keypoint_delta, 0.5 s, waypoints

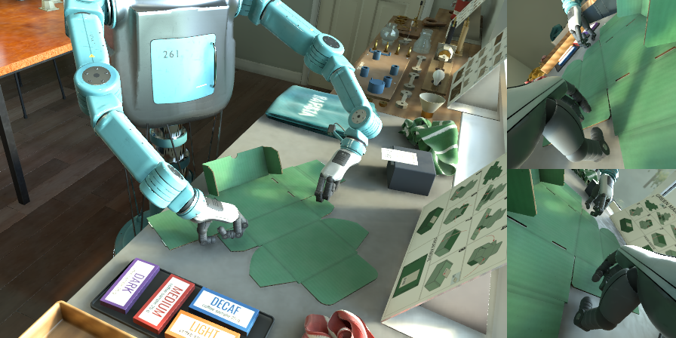R -13 683 727, 12 99 3, 96 -12 26, 18, tips 16 24 107, 17 70 108, 7 44 74. L 242 683 908, -6 99 -10, 57 11 81, 18, tips 17 -24 106, 17 -70 108, 6 -44 75. Base. Camera 688, 4 55 83, 100 -8 0

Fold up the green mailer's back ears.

R517510511499499500490501498t501501500i500501500m500500499 L485509489505501506500501499t500500501i500500500m500500501 B500500500
